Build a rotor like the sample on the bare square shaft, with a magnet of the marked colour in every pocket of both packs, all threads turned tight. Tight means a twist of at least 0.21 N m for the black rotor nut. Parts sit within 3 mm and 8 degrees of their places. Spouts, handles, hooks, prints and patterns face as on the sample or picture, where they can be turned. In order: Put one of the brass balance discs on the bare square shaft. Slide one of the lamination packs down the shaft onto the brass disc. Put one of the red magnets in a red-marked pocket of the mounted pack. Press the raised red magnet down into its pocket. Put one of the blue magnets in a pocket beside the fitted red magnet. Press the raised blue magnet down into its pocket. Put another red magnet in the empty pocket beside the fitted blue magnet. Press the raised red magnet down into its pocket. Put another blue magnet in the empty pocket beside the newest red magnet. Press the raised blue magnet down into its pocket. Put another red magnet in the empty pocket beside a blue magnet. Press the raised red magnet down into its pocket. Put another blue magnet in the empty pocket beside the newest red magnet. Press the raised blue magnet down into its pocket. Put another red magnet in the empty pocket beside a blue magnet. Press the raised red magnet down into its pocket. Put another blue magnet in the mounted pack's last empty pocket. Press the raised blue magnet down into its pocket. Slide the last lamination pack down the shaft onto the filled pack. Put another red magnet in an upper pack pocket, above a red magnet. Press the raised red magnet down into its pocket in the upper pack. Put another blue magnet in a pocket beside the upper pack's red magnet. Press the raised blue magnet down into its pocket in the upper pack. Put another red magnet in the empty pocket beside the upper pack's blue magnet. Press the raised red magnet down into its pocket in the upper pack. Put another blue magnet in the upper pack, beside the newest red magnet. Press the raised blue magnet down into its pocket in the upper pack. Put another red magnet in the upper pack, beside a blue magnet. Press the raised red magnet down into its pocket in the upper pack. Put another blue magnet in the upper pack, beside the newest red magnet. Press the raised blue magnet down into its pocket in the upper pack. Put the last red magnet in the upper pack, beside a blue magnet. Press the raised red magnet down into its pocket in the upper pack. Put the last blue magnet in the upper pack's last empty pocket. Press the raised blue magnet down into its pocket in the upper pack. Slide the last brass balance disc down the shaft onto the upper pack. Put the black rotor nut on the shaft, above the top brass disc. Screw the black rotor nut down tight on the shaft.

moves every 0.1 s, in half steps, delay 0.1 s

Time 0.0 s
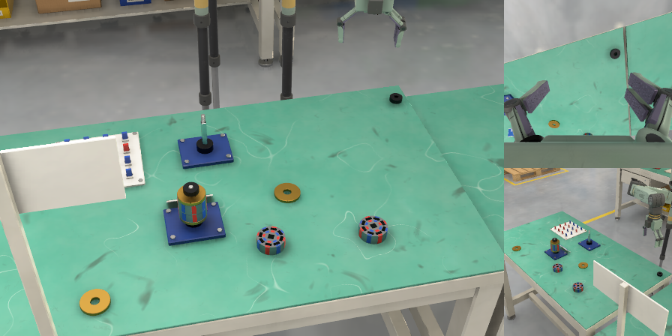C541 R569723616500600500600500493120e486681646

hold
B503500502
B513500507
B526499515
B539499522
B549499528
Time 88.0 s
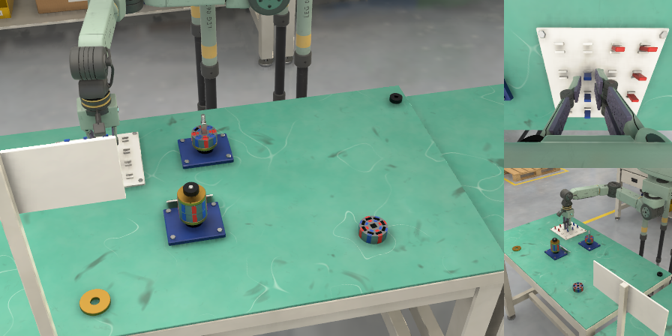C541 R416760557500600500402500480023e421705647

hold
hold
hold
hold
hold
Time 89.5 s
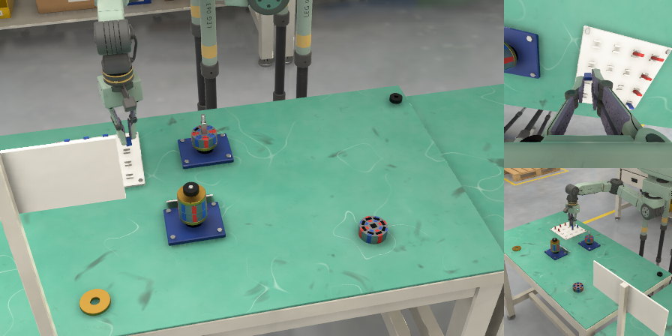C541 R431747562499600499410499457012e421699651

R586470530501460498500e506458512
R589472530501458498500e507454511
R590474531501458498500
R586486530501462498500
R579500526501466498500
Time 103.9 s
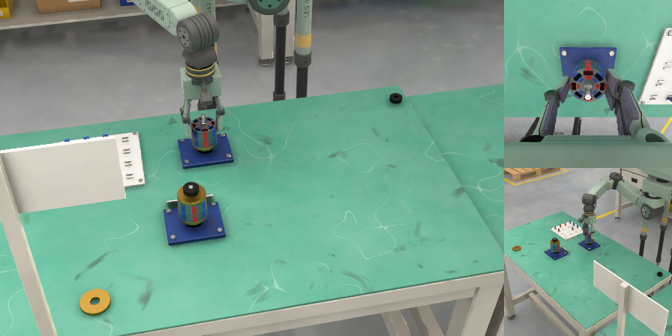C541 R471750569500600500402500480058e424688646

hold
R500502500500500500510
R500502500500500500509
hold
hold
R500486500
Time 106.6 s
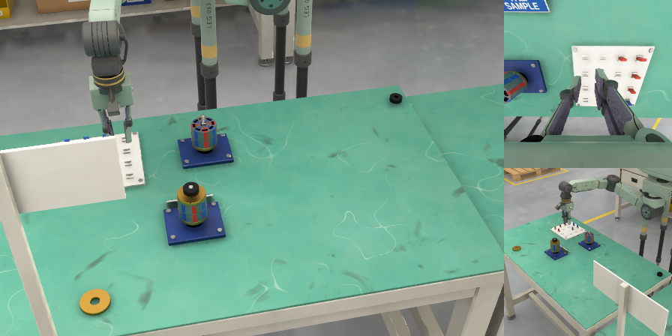C541 R421744549501600501402501480024e424692639

R418550465
R437558473
R464558484
R488546493
R498534499
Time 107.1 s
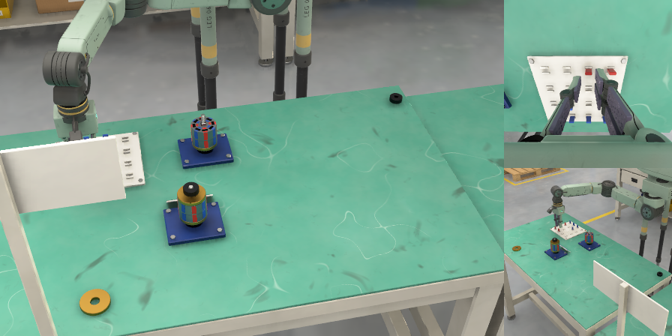C541 R407757544501600500402501481024e425700632

R500520500
R500512500
hold
hold
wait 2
R500500500500500500483
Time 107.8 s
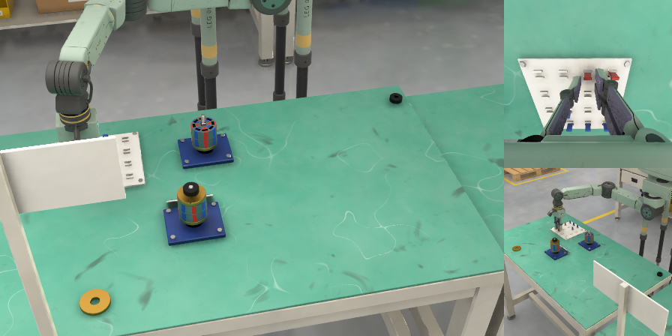C541 R407760544500600500402500481024e425701632

hold
hold
hold
hold
hold
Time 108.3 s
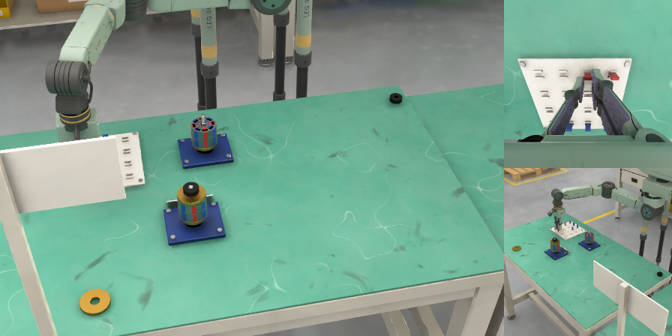C541 R407760544500600500402500481012e425701632

hold
hold
R500494500
R500480500
R508468503500492500500
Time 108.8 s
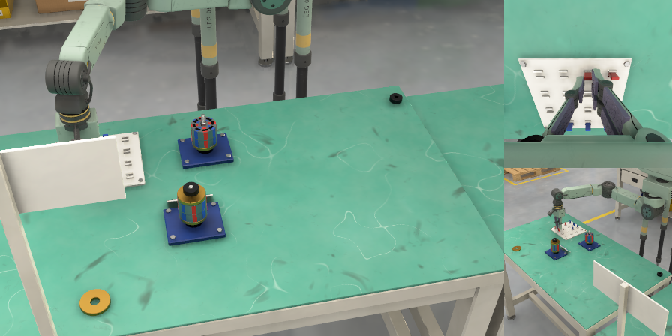C541 R407759544500600500402500481012e425700632

R523460510500480500500
R534460515500468500500
R542464518500462500500
R548470520501460498500
R549474521501460498500
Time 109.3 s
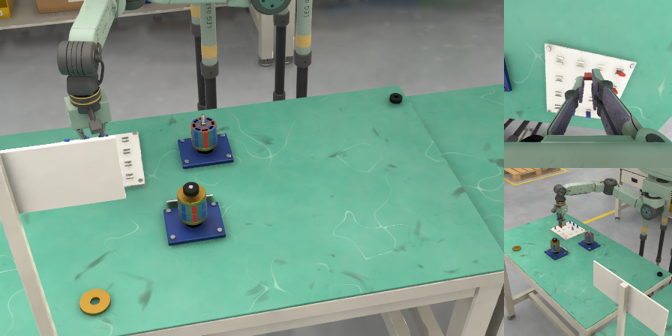C541 R416749547500600500411500455012e424695637

R551474523501458498500
R549476521500460500500
R551478523500460500500
R553478524501458498500
R553478524501458498500
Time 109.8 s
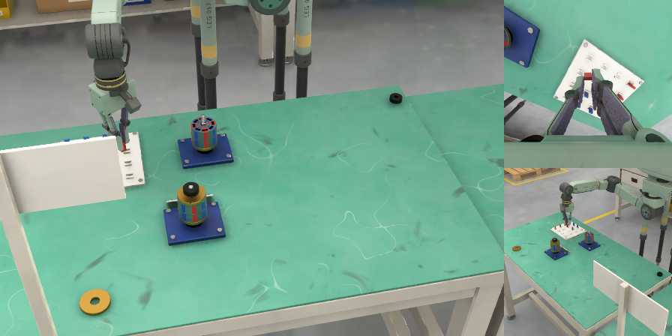C541 R429743553500600499433499426012e423692643

R551478523501460498500
R551478523501460498500
R552480521501458498500
R552480521500458500500
R551480523500460500500
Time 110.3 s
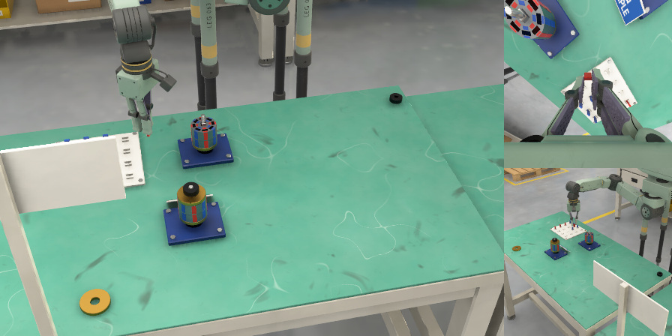C541 R443738559500600500465500406012e423690646

R551480523500460500500
R551482523501460498500
R553484524501460498500
R554486522501460498500
R552492521500462500500e505480504
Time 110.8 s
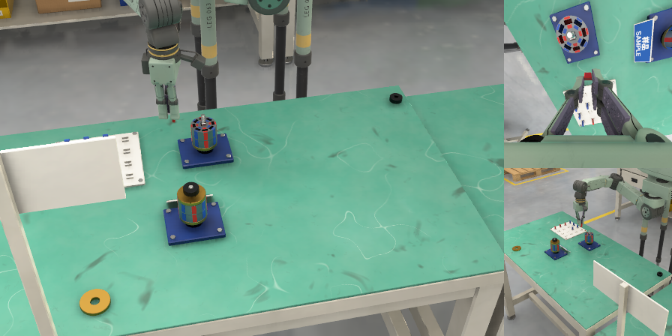C541 R455733564500600500497500400012e423690647

R551504523500464500500e506476505
R539514518501472498500e502490504
R519522508501486498500
R504520501
hold
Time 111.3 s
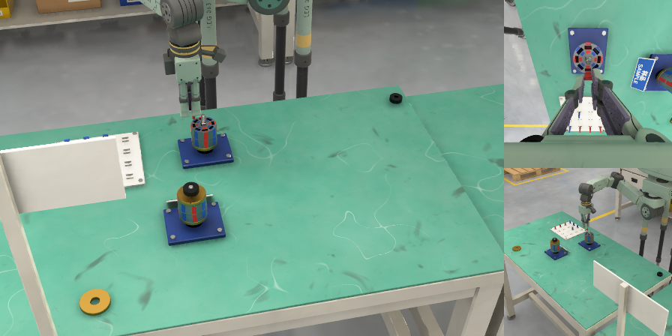C541 R464736568500600500520500402012e423688648

hold
R498500499
hold
hold
hold
R500514500
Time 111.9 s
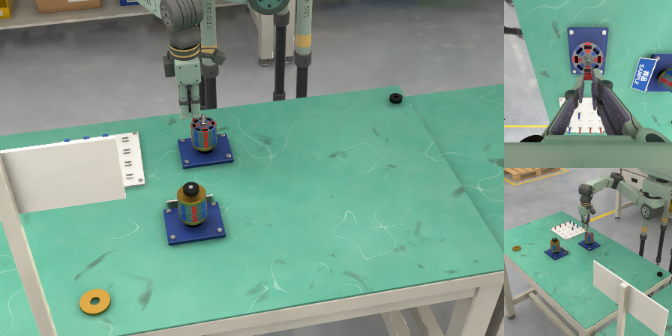C541 R464737568500600500520500402012e423688648

R500526500
R500526500
R500520500
R499522502
R500524500
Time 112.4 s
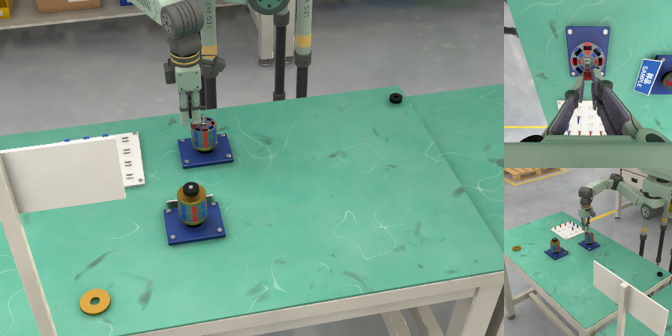C541 R464741568500600500520500402012e423690648

R500518500
hold
hold
hold
R498502499500500500511
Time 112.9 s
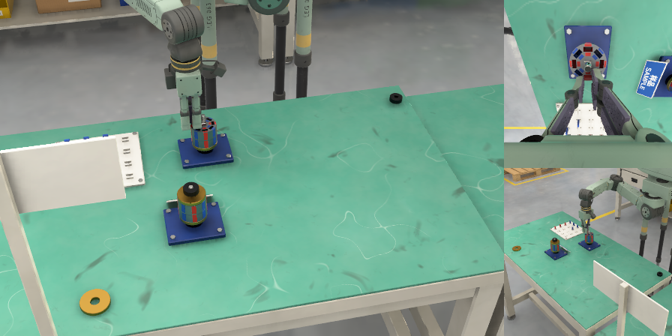C541 R464744568500600500520500402012e422692648

hold
hold
hold
hold
hold
R500494500
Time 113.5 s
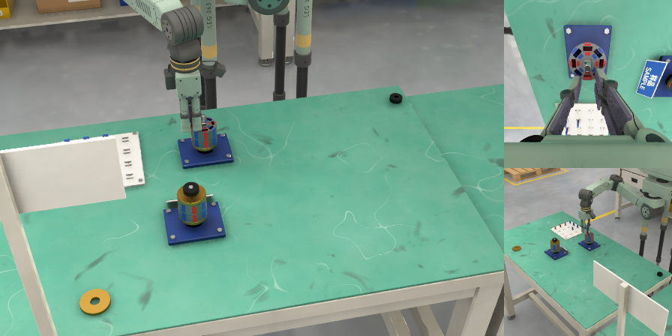C541 R464745568500600500520500402023e422692648

R501482498
R503478490
R507488478
R509508476
R506524487
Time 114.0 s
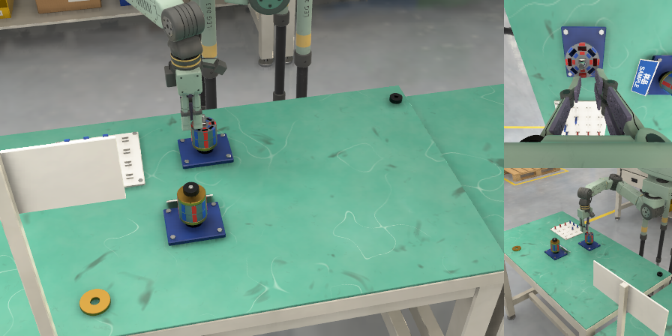C541 R465742564500600500520500402023e423690644

R502526497
hold
hold
R501492498
R498478499500502500500
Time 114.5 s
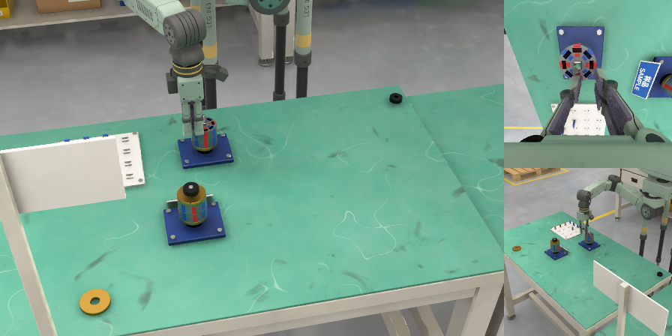C541 R465744564500600501520500402023e423691643

R484472500499514502500
R469476501500526500500
R458486502500536500500
R453496498500540500500
R452504500500542500500
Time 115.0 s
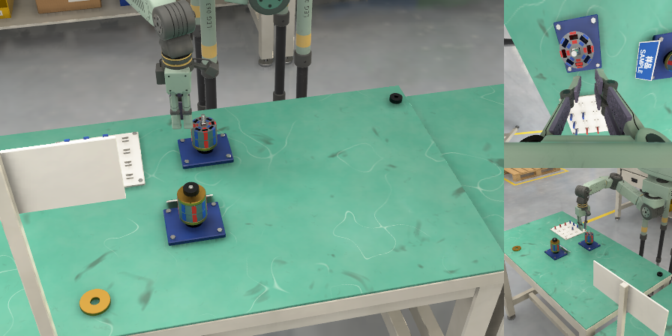C541 R459739564500600500501500400023e424688646

R450506499500542500500
R452508500500540500500
R452508500499540502500
R453510501499540502500
R453510501500542500500
